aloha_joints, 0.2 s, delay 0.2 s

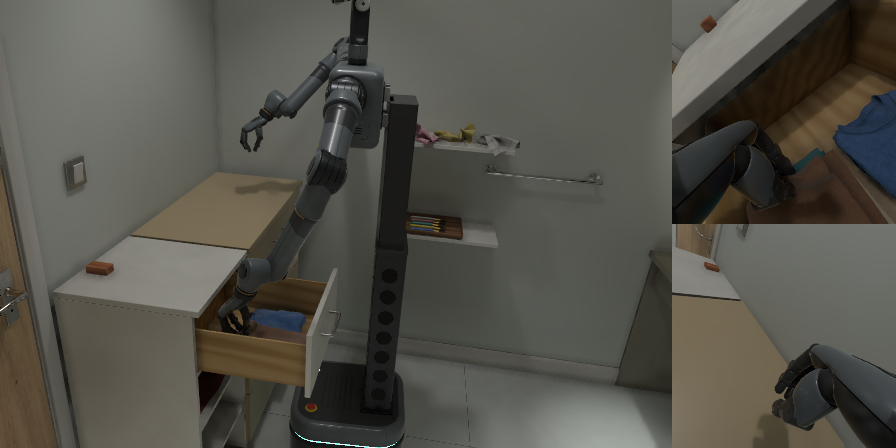R joints 82 105 -122 126 41 -15 51, 483 -347 1169, 0 1 -100, 94 34 1, 8, tips 17 35 123, 25 59 124, 6 59 124, -14 59 120. L joints 2 65 -65 74 28 -7 48, 329 471 828, -27 2 -96, -96 8 27, 4, tips 13 -29 124, 24 -48 124, 6 -52 126, -13 -49 121. Torso joints 941. Base. Camera -30 1776 1735, 6 -92 -38, -99 -9 5
[0.030, 1.127, -1.131, 1.300, 0.484, -0.129, 0.844, 0.04, 0.013, -0.029, 0.124, 0.024, -0.048, 0.124, 0.006, -0.052, 0.126, -0.013, -0.049, 0.121, 1.431, 1.839, -2.126, 2.205, 0.711, -0.255, 0.891, 0.08, 0.017, 0.035, 0.123, 0.025, 0.059, 0.124, 0.006, 0.059, 0.124, -0.014, 0.059, 0.120, 0.941, 0.000, 0.000, 0.000]

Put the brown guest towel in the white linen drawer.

[-0.024, 1.108, -1.052, 1.296, 0.430, -0.117, 0.841, 0.46, 0.017, -0.017, 0.123, 0.026, -0.077, 0.124, 0.006, -0.076, 0.124, -0.016, -0.076, 0.121, 1.430, 1.840, -2.126, 2.205, 0.711, -0.255, 0.891, 0.08, 0.017, 0.035, 0.123, 0.024, 0.059, 0.124, 0.006, 0.059, 0.124, -0.014, 0.059, 0.120, 0.941, 0.000, 0.000, 0.000]
